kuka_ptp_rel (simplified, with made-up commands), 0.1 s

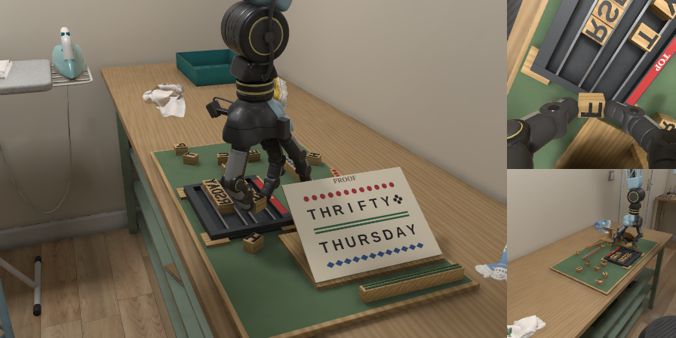R joints -19 69 0 125 -6 -15 -24, 461 139 87, 2 3 -100, 66 75 4, 26, tips 0 -26 176, 30 102 172, 0 23 178, -30 103 172. Torso joints 843. Camera 452 -630 484, 0 91 -41, 100 0 1

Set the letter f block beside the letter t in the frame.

PTP_REL {A1 -1.11, A2 0.12, A3 0.78, A4 -0.64, A5 4.60, A6 0.38, A7 3.86}
GRIP(10.9)
